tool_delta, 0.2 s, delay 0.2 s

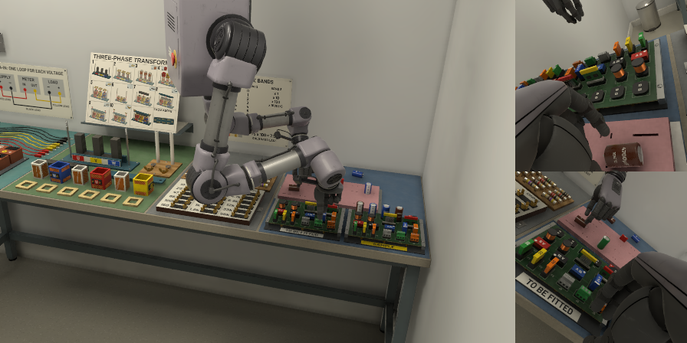R 213 733 1300, 0 100 3, 22 -3 98, 26, tips 14 26 125, 22 67 125, 5 67 125, -11 40 66, -27 38 60. L 176 806 1657, -7 100 -7, -31 4 95, 24, tips 15 -19 124, 23 -73 125, 5 -43 74, -11 -40 66, -27 -38 60. Base. Camera 844, 1 42 91, 100 -3 0

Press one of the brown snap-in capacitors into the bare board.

R500500500500500500501t500500499i500500500m500501499r500500500l500500500 L498494510494490527501t500500500i500500500m500500500r500500500l500500500
